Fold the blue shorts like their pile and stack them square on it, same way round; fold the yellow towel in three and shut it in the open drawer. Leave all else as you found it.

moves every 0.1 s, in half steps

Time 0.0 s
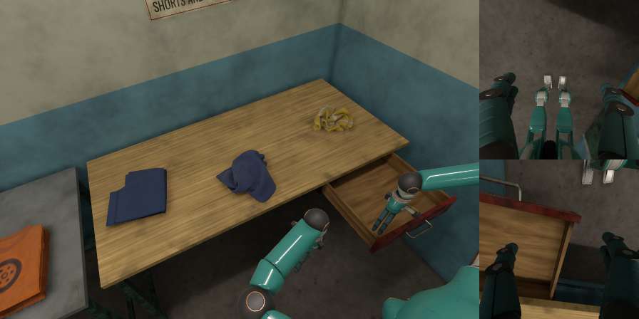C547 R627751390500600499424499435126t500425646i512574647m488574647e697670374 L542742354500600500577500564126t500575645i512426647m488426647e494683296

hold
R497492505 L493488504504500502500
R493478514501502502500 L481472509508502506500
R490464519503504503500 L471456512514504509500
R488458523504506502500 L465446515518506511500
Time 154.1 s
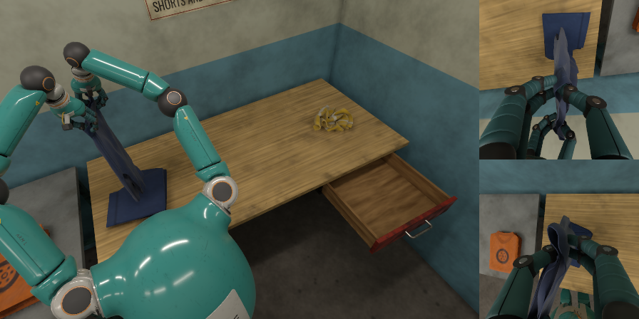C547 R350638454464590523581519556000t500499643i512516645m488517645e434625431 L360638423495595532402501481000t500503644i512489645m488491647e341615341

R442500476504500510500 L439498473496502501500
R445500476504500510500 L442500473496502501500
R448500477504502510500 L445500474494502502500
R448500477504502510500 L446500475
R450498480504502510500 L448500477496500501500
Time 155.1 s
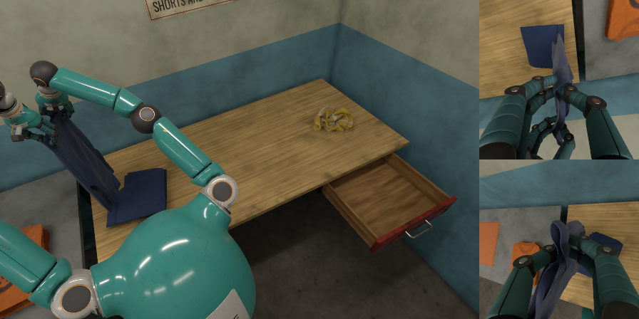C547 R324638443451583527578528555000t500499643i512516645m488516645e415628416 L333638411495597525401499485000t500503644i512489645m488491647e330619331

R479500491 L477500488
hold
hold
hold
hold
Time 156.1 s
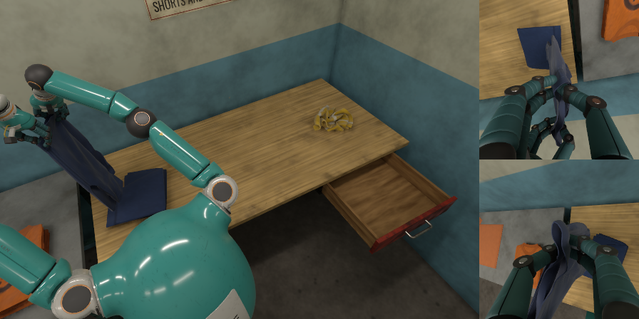C547 R320638441449581529578530555000t500499643i512516645m488516645e412629413 L329638409494597524401498485000t500503644i512489645m488491647e329619330

hold
hold
hold
hold
hold
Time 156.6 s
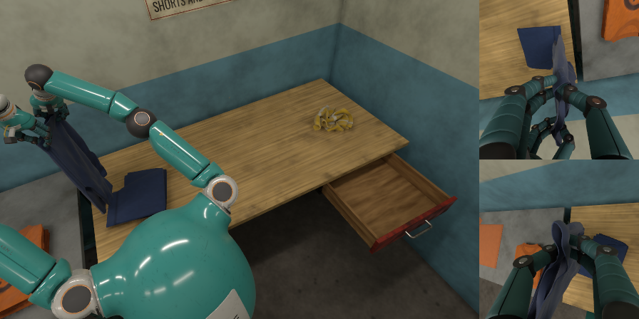C547 R320638441449581529578530555000t500499643i512516645m488516645e412629413 L329638409494597524401498485000t500503644i512489645m488491647e329619330

hold
hold
hold
hold
hold
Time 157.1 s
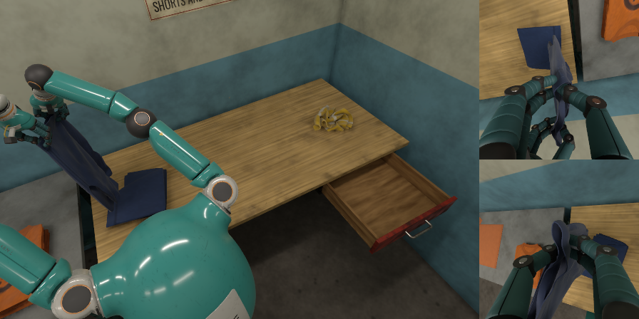C547 R320638441449581529578530555000t500499643i512516645m488516645e412629413 L329638409494597524401498485000t500503644i512489645m488491647e329619330

hold
hold
hold
hold
hold
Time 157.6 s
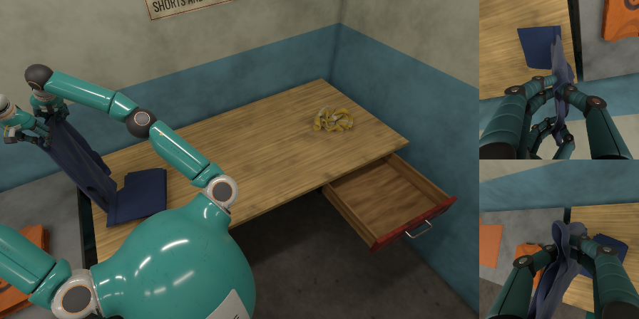C547 R320638441449581529578530555000t500499643i512516645m488516645e412629413 L329638409494597524401498485000t500503644i512489645m488491647e329619330

hold
hold
hold
hold
hold
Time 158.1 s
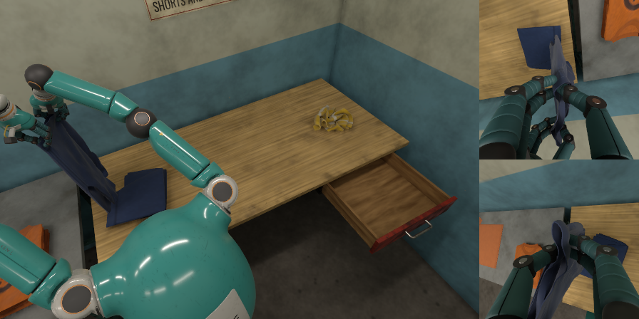C547 R320638441449581529578530555000t500499643i512516645m488516645e412629413 L329638409494597524401498485000t500503644i512489645m488491647e329619330

hold
hold
hold
hold
hold
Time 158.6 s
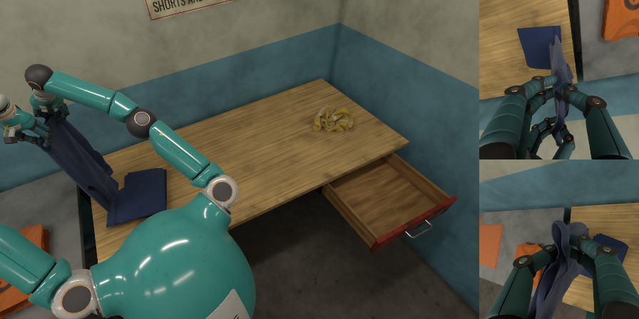C547 R320638441449581529578530555000t500499643i512516645m488516645e412629413 L329638409494597524401498485000t500503644i512489645m488491647e329619330

hold
hold
hold
hold
hold
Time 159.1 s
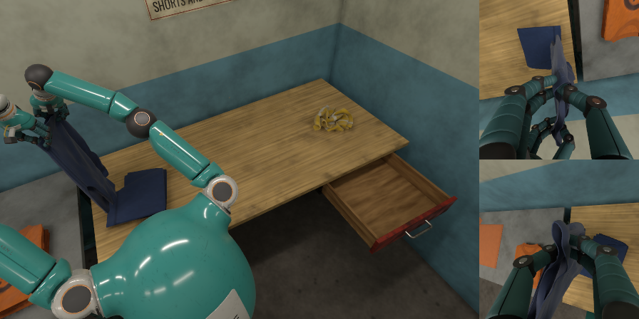C547 R320638441449581529578530555000t500499643i512516645m488516645e412629413 L329638409494597524401498485000t500503644i512489645m488491647e329619330

hold
hold
hold
hold
hold
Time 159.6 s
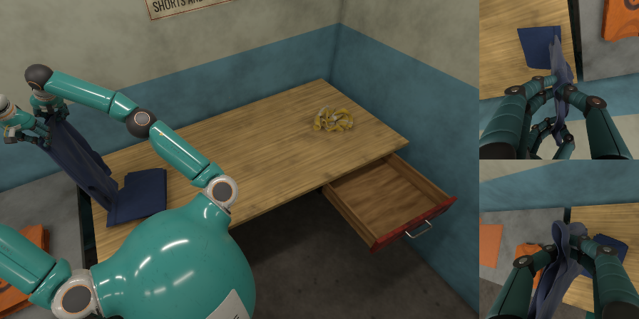C547 R320638441449581529578530555000t500499643i512516645m488516645e412629413 L329638409494597524401498485000t500503644i512489645m488491647e329619330

hold
hold
hold
hold
hold
